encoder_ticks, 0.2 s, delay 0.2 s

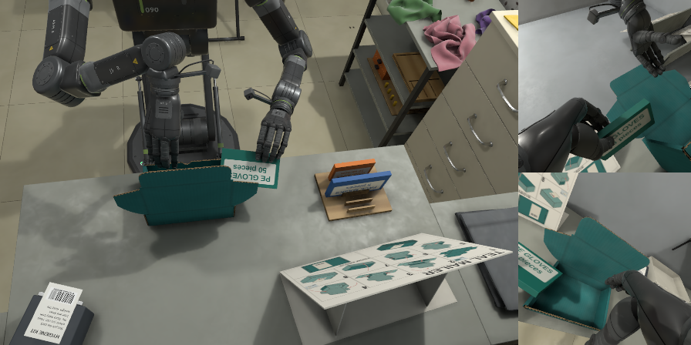R joints 79 9 -56 94 40 -115 71, 514 -5 1006, -10 2 -100, 98 -19 -10, 96, tips 15 -12 123, 21 106 124, 4 106 125, -13 107 122, -27 102 103. L joints 7 35 -9 116 48 -10 -11, 533 207 943, 80 -36 -48, -43 21 -88, 9, tips 16 -34 125, 21 -59 126, 4 -58 126, -12 -56 121, -27 -54 109. Torso joints 256. Base. Camera 1074 31 1800, -49 16 -86, 16 98 9
2944,2146,1407,3122,2501,737,2851,96,15,-12,123,21,106,124,4,106,125,-13,107,122,-27,102,103,2125,2450,1948,3365,2597,1931,1923,9,16,-34,125,21,-59,126,4,-58,126,-12,-56,121,-27,-54,109,256,0,0,2048

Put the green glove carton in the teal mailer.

2945,2145,1407,3121,2501,737,2851,96,15,-13,123,21,106,124,4,105,125,-12,107,122,-28,104,103,2062,2180,1887,3379,2405,2061,1783,0,15,-57,116,20,-46,121,5,-52,123,-12,-53,121,-27,-54,109,256,0,0,2048
